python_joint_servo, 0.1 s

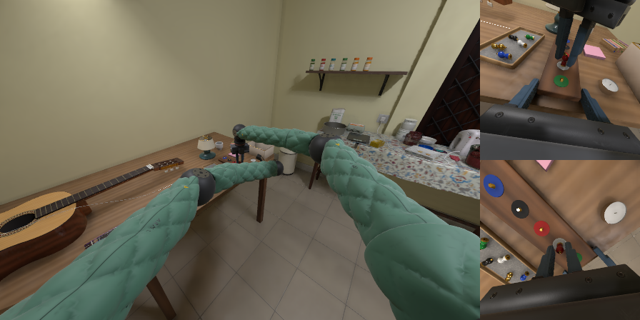R joints 89 27 -99 57 -86 81 -153, 1030 -256 44, 0 0 -100, 3 -100 0, 21. L joints 82 -22 -113 41 35 -88 -70, 971 -296 17, 75 51 -42, 56 -83 0, 80. Torso joints 558. Camera 154 -29 581, 84 -22 -50, -25 -97 0
right.servo_j([1.554, 0.479, -1.722, 0.987, -1.501, 1.420, -2.667])
right.gripper.move(0.021)
left.servo_j([1.434, -0.384, -1.966, 0.711, 0.619, -1.535, -1.228])
left.gripper.move(0.080)
torso.move(0.558)

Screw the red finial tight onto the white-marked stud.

right.servo_j([1.555, 0.478, -1.725, 0.989, -1.506, 1.419, -2.664])
right.gripper.move(0.010)
left.servo_j([1.433, -0.385, -1.966, 0.708, 0.620, -1.535, -1.230])
left.gripper.move(0.074)
